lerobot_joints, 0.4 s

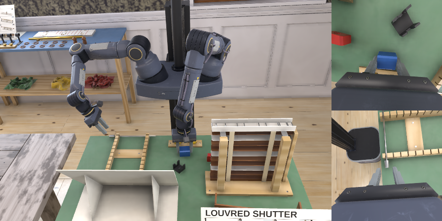R joints 97 76 71 103 109 -69 -91, 314 -385 64, 0 47 -88, 100 0 0, 34. L joints -26 72 -12 97 -21 20 46, 431 30 26, 0 0 -100, 7 -100 0, 50. Torso joints 585. Base. Camera 1456 75 1019, -80 -9 -59, -7 100 -7
{"right_j1.pos": 96.8, "right_j2.pos": 75.5, "right_j3.pos": 71.5, "right_j4.pos": 103.2, "right_j5.pos": 109.1, "right_j6.pos": -69.0, "right_j7.pos": -91.2, "right_grip.pos": 31, "left_j1.pos": -26.0, "left_j2.pos": 71.9, "left_j3.pos": -11.9, "left_j4.pos": 96.8, "left_j5.pos": -21.2, "left_j6.pos": 20.4, "left_j7.pos": 45.7, "left_grip.pos": 45, "t1.pos": 584.5, "forward.pos": 0.0, "left.pos": 0.0, "turn_left.pos": 0.0}

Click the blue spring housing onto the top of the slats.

{"right_j1.pos": 96.8, "right_j2.pos": 75.5, "right_j3.pos": 71.5, "right_j4.pos": 103.3, "right_j5.pos": 109.0, "right_j6.pos": -69.0, "right_j7.pos": -91.1, "right_grip.pos": 31, "left_j1.pos": -24.2, "left_j2.pos": 59.6, "left_j3.pos": -10.7, "left_j4.pos": 101.3, "left_j5.pos": -21.3, "left_j6.pos": 27.4, "left_j7.pos": 41.3, "left_grip.pos": 36, "t1.pos": 584.5, "forward.pos": 0.0, "left.pos": -0.2, "turn_left.pos": 0.0}
